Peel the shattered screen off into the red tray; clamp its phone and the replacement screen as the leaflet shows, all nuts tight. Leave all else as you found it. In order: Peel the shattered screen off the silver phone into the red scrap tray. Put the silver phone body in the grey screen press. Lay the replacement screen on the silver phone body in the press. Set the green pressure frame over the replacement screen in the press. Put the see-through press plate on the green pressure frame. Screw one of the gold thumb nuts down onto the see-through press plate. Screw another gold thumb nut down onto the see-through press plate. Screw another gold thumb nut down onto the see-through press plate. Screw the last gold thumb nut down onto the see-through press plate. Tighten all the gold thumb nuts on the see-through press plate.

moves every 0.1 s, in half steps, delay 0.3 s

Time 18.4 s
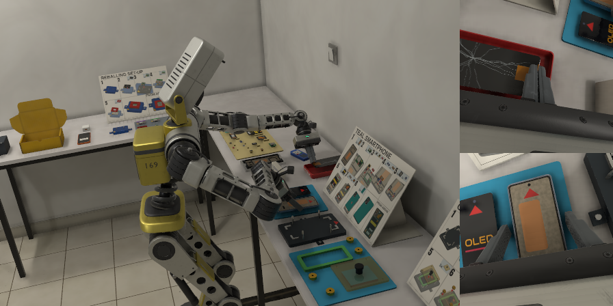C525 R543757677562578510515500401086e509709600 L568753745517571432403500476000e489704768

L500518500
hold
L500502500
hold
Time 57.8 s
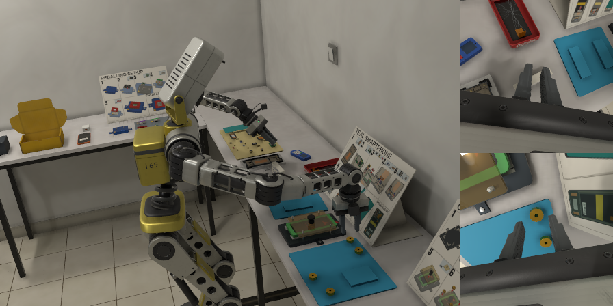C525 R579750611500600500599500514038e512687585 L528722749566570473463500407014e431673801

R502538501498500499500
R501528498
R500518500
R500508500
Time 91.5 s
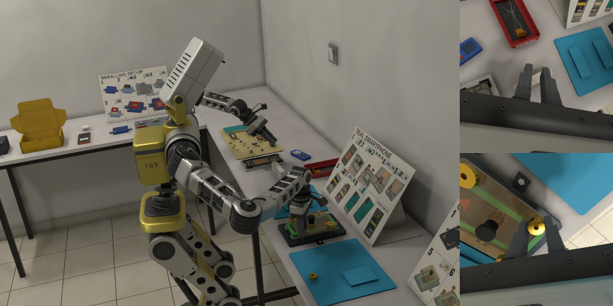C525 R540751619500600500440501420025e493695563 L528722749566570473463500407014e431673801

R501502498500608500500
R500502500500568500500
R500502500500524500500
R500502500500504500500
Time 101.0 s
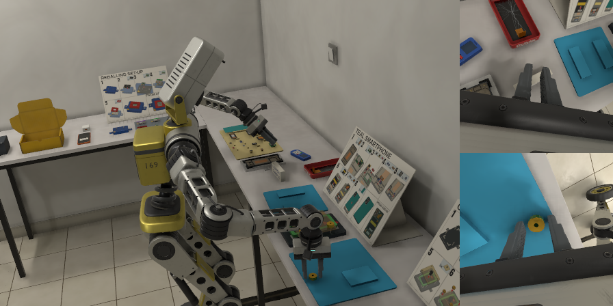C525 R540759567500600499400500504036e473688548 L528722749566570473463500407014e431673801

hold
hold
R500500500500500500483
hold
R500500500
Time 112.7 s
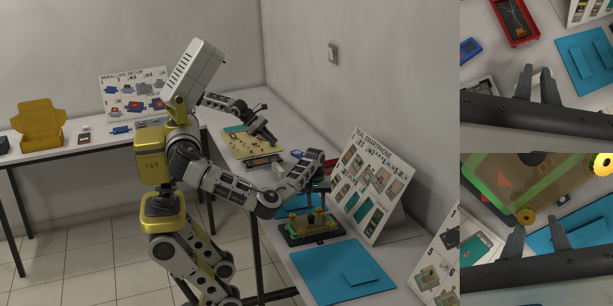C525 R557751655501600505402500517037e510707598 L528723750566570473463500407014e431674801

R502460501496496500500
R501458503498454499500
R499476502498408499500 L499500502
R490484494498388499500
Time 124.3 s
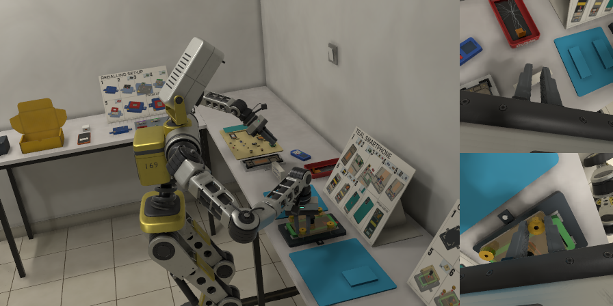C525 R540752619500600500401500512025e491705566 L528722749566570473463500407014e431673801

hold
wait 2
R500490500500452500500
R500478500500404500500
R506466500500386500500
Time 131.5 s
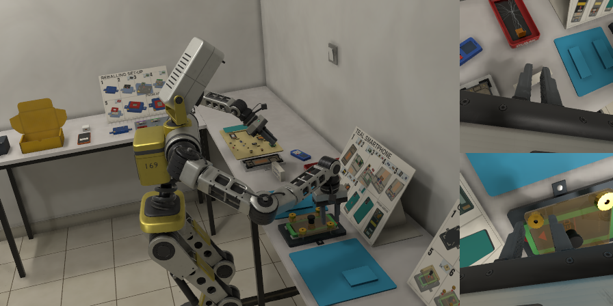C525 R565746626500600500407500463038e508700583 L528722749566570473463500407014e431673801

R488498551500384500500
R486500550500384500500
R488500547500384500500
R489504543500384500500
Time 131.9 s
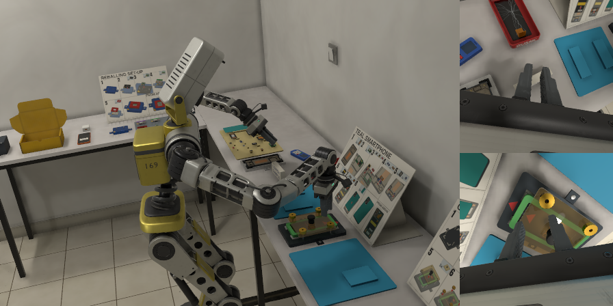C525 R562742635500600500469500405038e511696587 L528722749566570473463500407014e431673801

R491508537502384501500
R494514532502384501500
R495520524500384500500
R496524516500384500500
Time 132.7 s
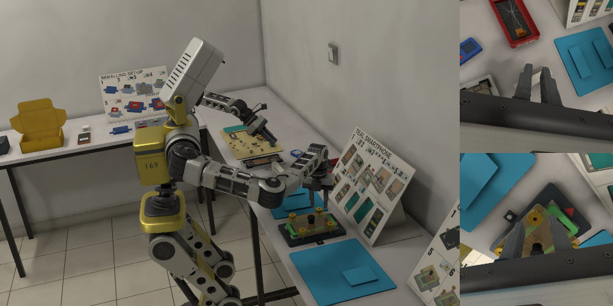C525 R559747650500600500599500486038e514694594 L528722749566570473463500407014e431673801

R501514498502428501500
R501508498500468500500
R500504500500490500500
hold
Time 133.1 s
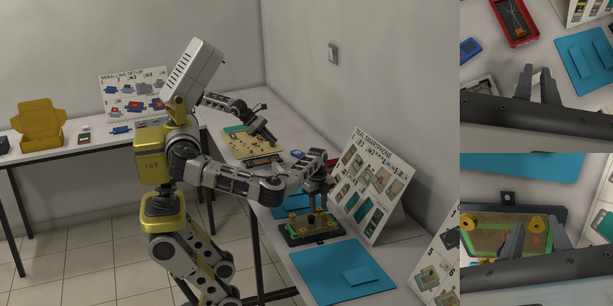C525 R559751650500600500578500562038e514693594 L528722749566570473463500407014e431673801

hold
R500500500500500500478
hold
hold
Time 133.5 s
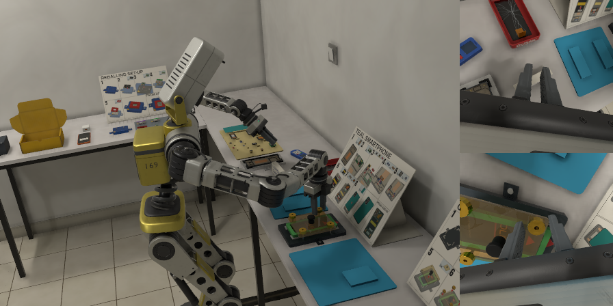C525 R559752650500600500573500568038e514694594 L528722749566570473463500407014e431673801

hold
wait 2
R500500500500550500500e496512500
R500500500500600500500
R500500500500618500500
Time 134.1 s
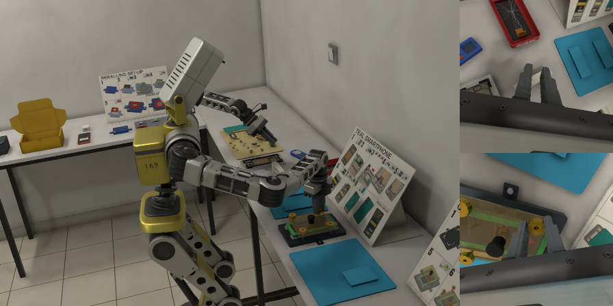C525 R559752650500600500573500568025e514694594 L528722749566570473463500407014e431673801

R500500500500618500500
R499500502500620500500
R500500500500620500500
R500502500500620500500
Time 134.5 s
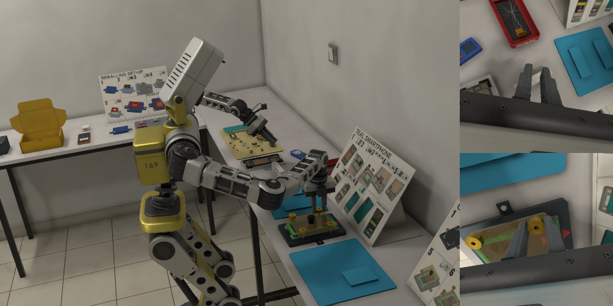C525 R559752650500600500600500496026e513697594 L528722749566570473463500407014e431673801

R500502500500620500500
R500500500500620500500
R500500500500620500500
R500500500500620500500
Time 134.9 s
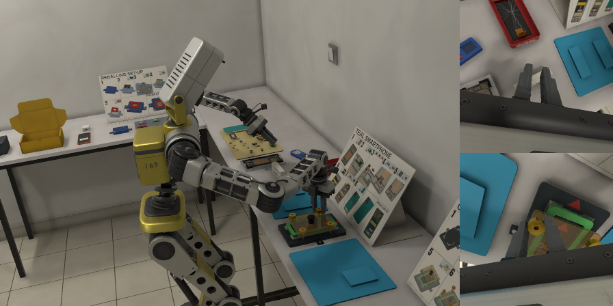C525 R559752650500600500560500420026e512699595 L528722749566570473463500407014e431673801

R500500500499620502500e494522510
R500500500500620500500
R500500500500618500500
R500500500500620500500
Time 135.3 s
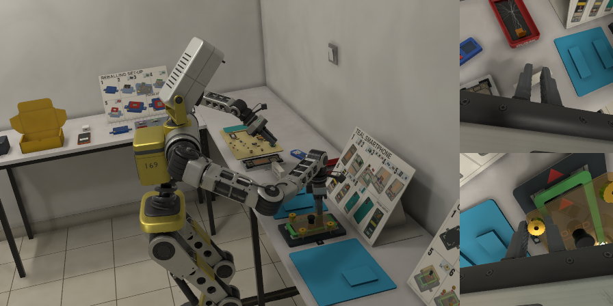C525 R559752650500600500475500403025e511703596 L528722749566570473463500407014e431673801

R500500500500620500500
R500500500500620500500
R500500500500612500500
R500502500500570500500
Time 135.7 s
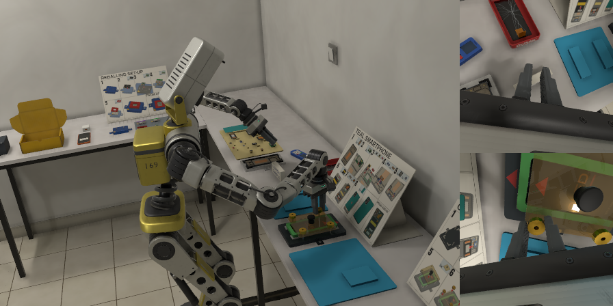C525 R559752650500600500409500458026e510707598 L528722749566570473463500407014e431673801

R500502500500526500500
hold
hold
R500500500500500500513
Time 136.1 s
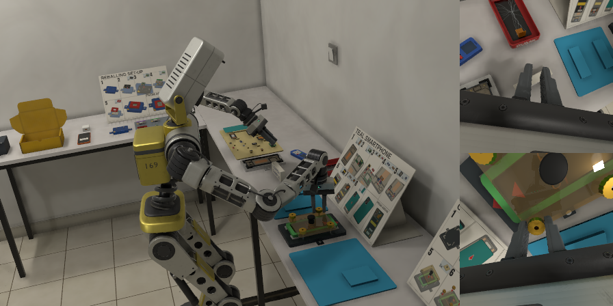C525 R559752650500600500401500510025e509709599 L528722749566570473463500407014e431673801

hold
hold
hold
hold
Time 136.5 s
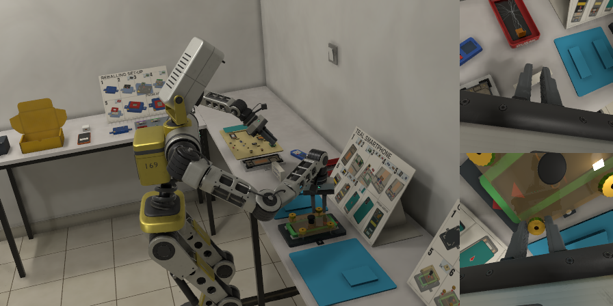C525 R559752650500600500401500510038e509709599 L528722749566570473463500407014e431673801

hold
R498482499500478500500
R492462499500458500500
R469452492501450498500e504470463
R441458485500448500500e499456437
R422476479500448500500e491458427
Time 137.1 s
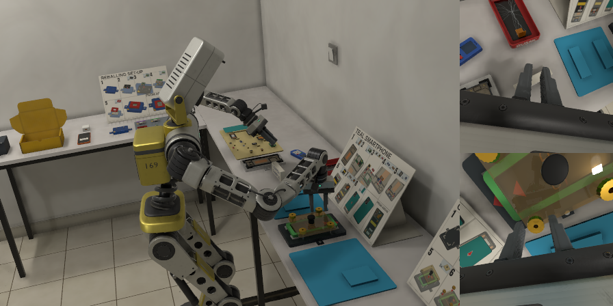C525 R558748650500600500400500495038e510707598 L528722749566570473463500407014e431673801

R416494479499448502500e481478436
R421512481499448502500e475500451
R437524485501450503500e476506462
R461534491501450503500
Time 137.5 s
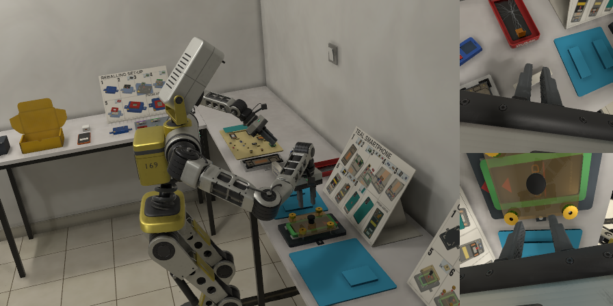C525 R543742646501600500410501457038e508700584 L528722749566570473462500407014e431673801

R481540494499452502500
R494534500500470500500
R498524499
R500512500
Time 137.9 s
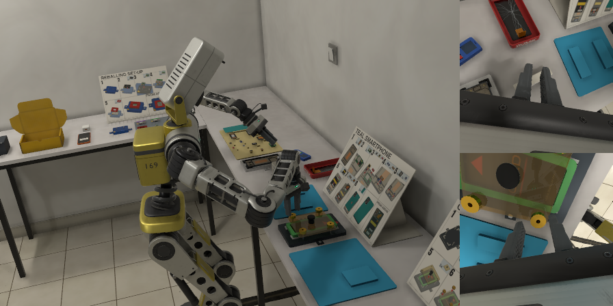C525 R534749644500600500432500427038e504702579 L528722749566570473463500407014e431673801

hold
hold
hold
R500500500500500500478
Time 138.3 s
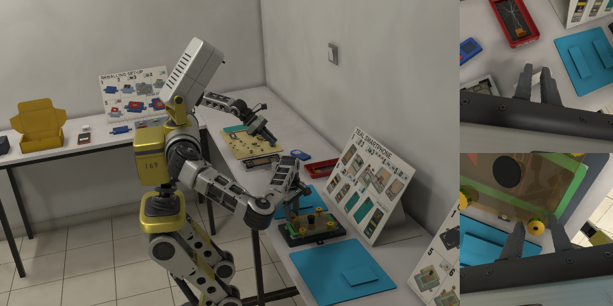C525 R533752644500600500435500424038e503703578 L528722749566570473463500407014e431673801

hold
hold
hold
hold
hold
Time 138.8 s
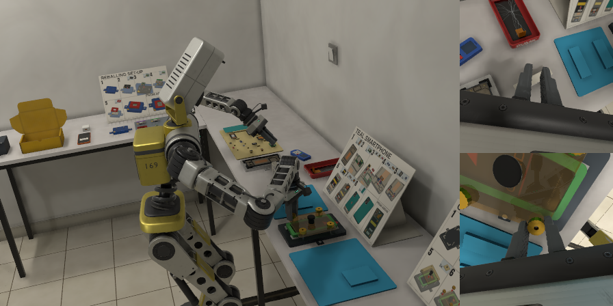C525 R533752644500600500435500424025e503703578 L528722749566570473463500407014e431673801

R500500500500544500500
R500500500500588500500
R500500500500604500500
R501500498499596502500
R501500498500562500500
R500500500500524500500
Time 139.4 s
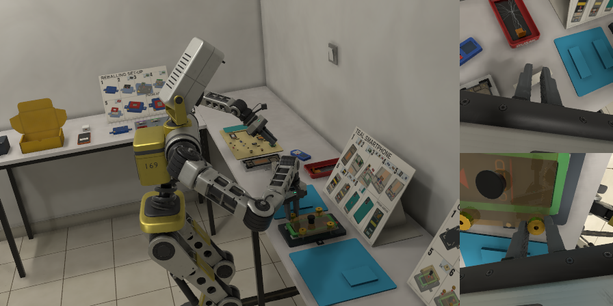C525 R534752644500600500404500473026e502705579 L528722749566570473463500407014e431673801

hold
hold
R500500500500520500500
R500500500500536500500
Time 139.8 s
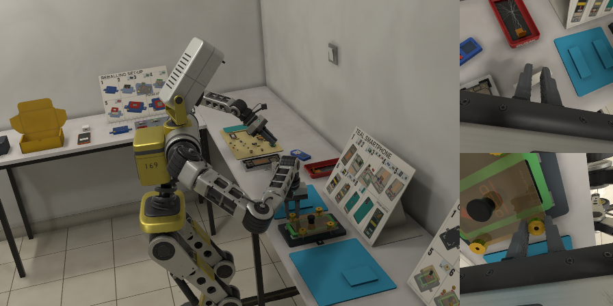C525 R534752644500600500400500492025e502707580 L528722749566570473463500407014e431673801

R500500500500528500500
hold
hold
R500500500500500500513
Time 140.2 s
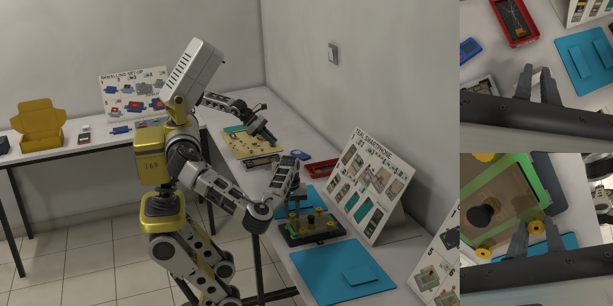C525 R534752644500600500400500508025e502708580 L528722749566570473463500407014e431673801

hold
hold
hold
hold
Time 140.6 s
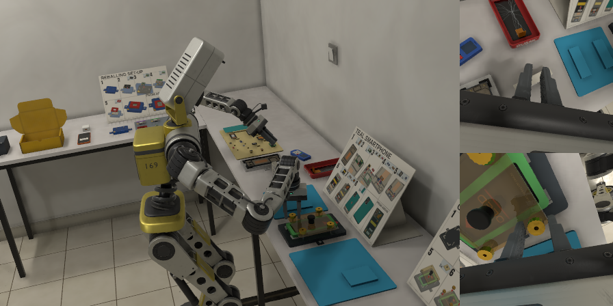C525 R534752644500600500400500509038e502708580 L528722749566570473463500407014e431673801

hold
R500500500500500500478
hold
hold
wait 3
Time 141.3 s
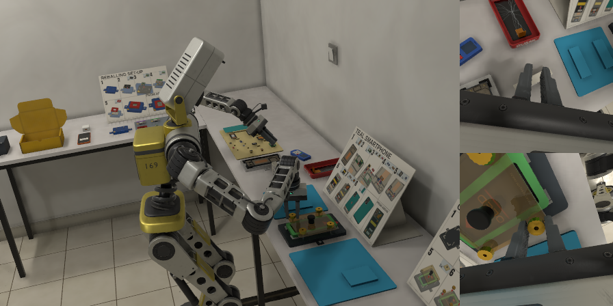C525 R534752644500600500400500509025e502708580 L528722749566570473463500407014e431673801

R500500500500458500500
R500500500500416500500
R500500500500400500500
R500500500500398500500
R500500500500400500500
R500500500500400500500
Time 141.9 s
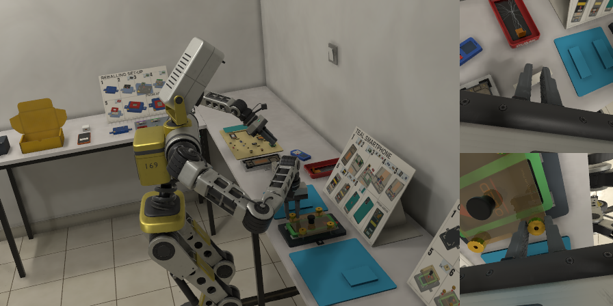C525 R534752644500600500405500470026e503705579 L528722749566570473463500407014e431673801

R500500500500398500500
R500500500500398500500
R500500500500398500500
R500500500500396500500
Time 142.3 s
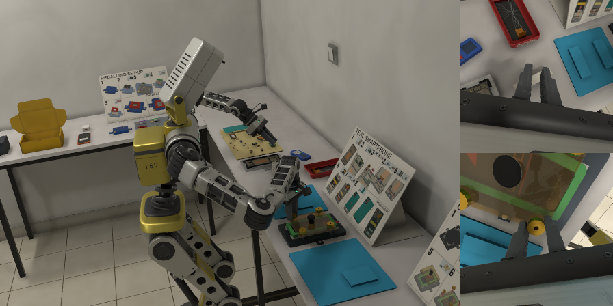C525 R533752644500600500451500413025e504702579 L528722749566570473463500407014e431673801

R500498500500398500500
R500498500500406500500
R500498500500440500500
R500500500500478500500
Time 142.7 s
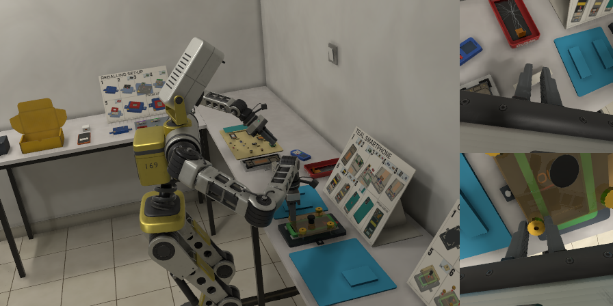C525 R533752644500600500533500406026e505699578 L528722749566570473463500407014e431673801

hold
hold
R500500500500498500513
hold
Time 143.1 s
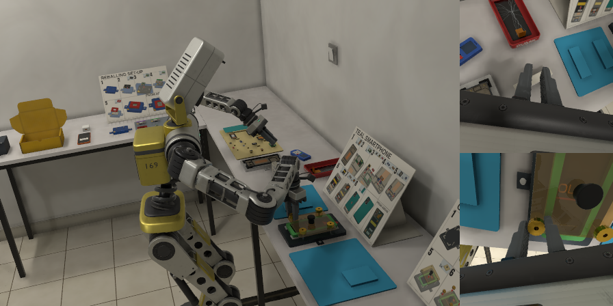C525 R534752644500600500556500417025e505698578 L528722749566570473463500407014e431673801

hold
hold
hold
hold
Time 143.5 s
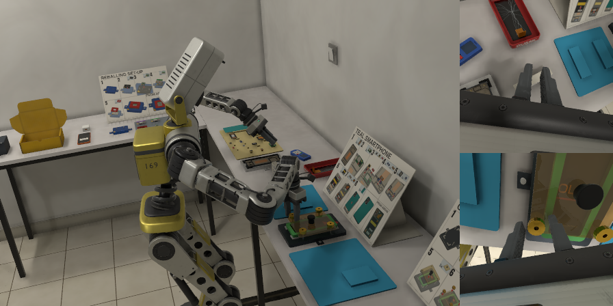C525 R534752644500600500557500418038e505698578 L528722749566570473463500407014e431673801

R500480500
R501460492
R507454466
R514460439
R519474421
R521492416
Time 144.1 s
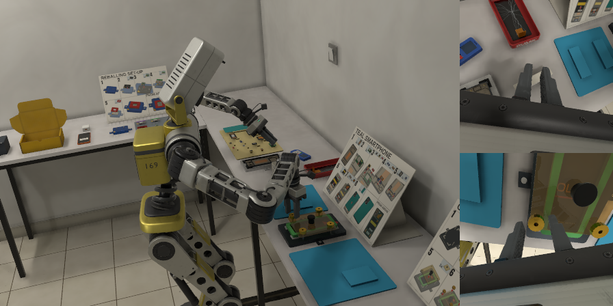C525 R534746642500600500557500418038e504695575 L528722749566570473463500407014e431673801

R519512426
R516526440
R509534463e481498482
R503538482
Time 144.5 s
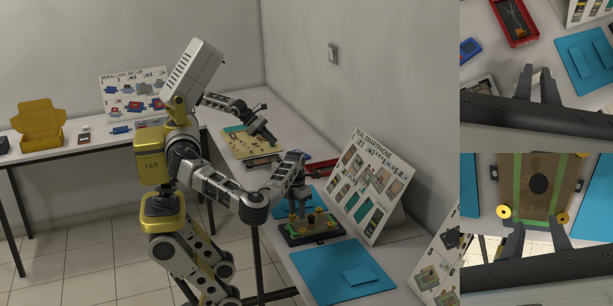C525 R538742626500600500557500418038e497691565 L528722749566570473463500407014e431673801

R502532494
R500524500
R499512502
R500504500
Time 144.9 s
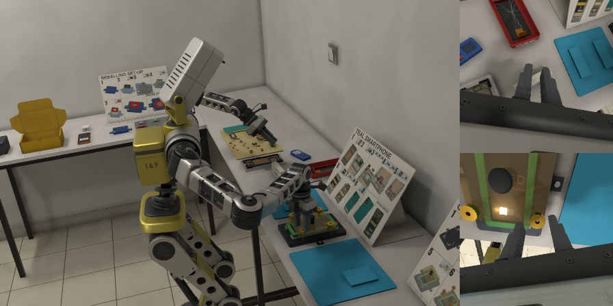C525 R540750618500600500557500418038e494692563 L528722749566570473463500407014e431673801

hold
hold
R500500500500500500462
hold
hold
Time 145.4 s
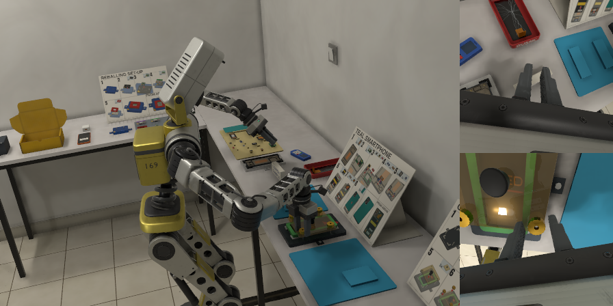C525 R540752619500600500557500418038e494693563 L528722749566570473463500407014e431673801

hold
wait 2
R500498500500458500500
R500498500500416500500
R500496500500400500500
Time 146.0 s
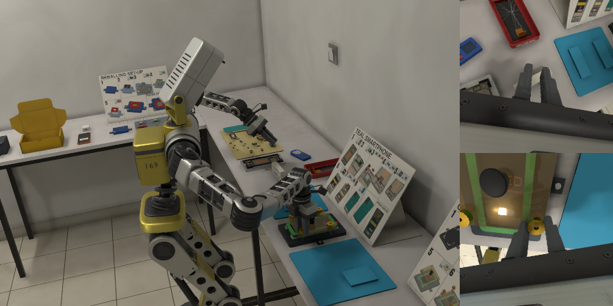C525 R540752619500600500557500418025e494693563 L528722749566570473463500407014e431673801

R500496500500400500500
R500496500500400500500
R500496500500400500500
R500496500500400500500
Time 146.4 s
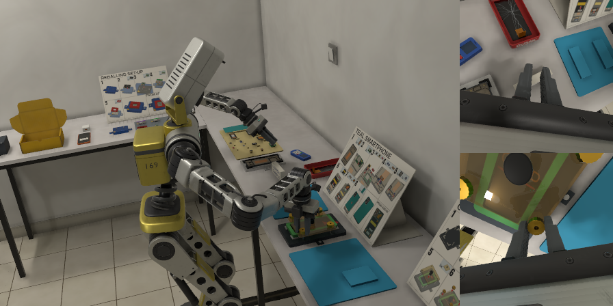C525 R540752619500600500596500472025e494692563 L528722749566570473463500407014e431673801

R499496502500398500500
R499496502500398500500
R500496500500400500500
R500496500500400500500e503486499
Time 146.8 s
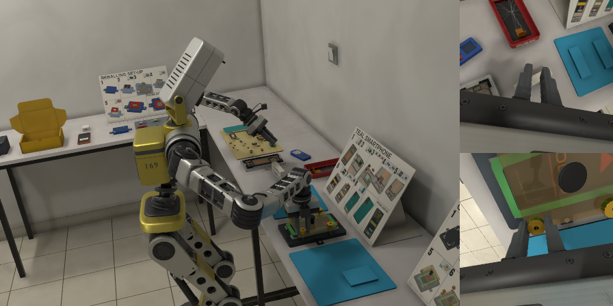C525 R540752619500600500593500537025e495691563 L528722749566570473463500407014e431673801

R500496500500406500500
R500496500500442500500
R498496499500478500500
R498496499500496500500
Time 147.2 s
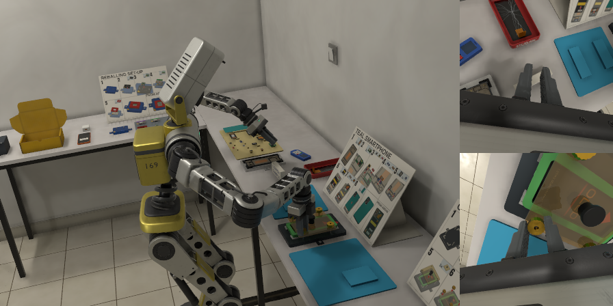C525 R540752619500600500543500590025e495689563 L528722749566570473463500407014e431673801

hold
R500500500500500500500
hold
hold
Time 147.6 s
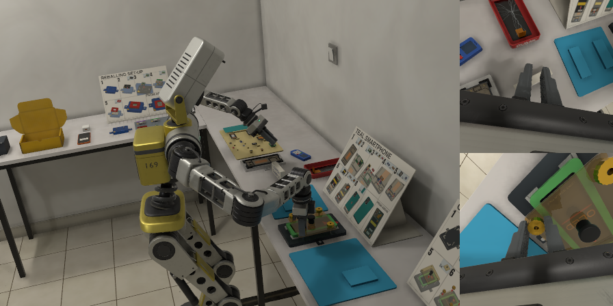C525 R540752619500600500526500597025e495689562 L528722749566571473463500407014e431673801

hold
R500500500500500500513
hold
hold
hold
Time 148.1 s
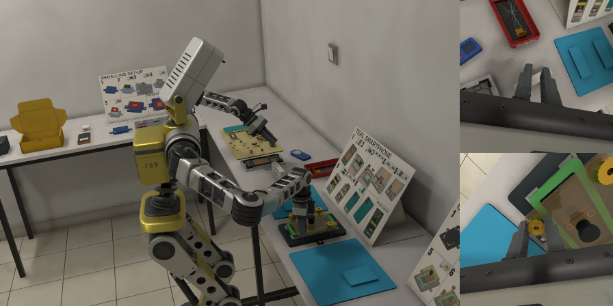C525 R540752619500600500526500597027e495689563 L528722749566570473463500407014e431673801

R500478500500550500500
R506458502500598500500
R533454509500614500500
R560462516500616500500
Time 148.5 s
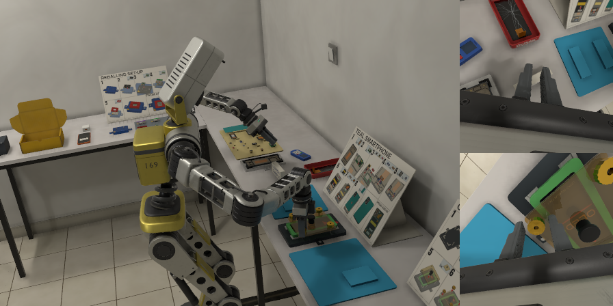C525 R540750619500600500540500592038e495688562 L528722749566570473463500407014e431673801

R581476520500616500500
R584494521500616500500
R575510517500616500500
R559524513501616498500
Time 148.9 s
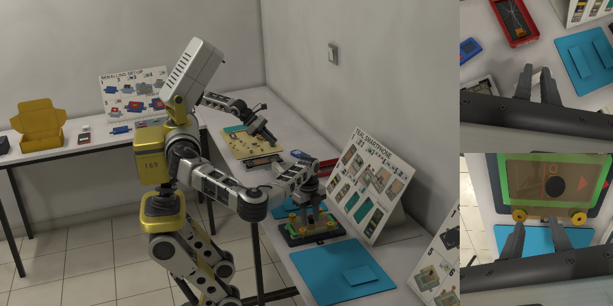C525 R551742621500600500596500529038e502688569 L528722749566570473463500407014e431673801

R537536509499616497500
R517540505498610499500
R506534502501576498500
R503524499501540498500
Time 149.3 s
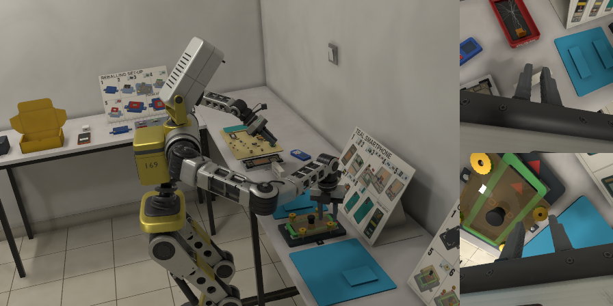C525 R564746625499600500584501445038e508691579 L528722749566570473463500407014e431673801

hold
R500504500
R499500502500500500500
hold
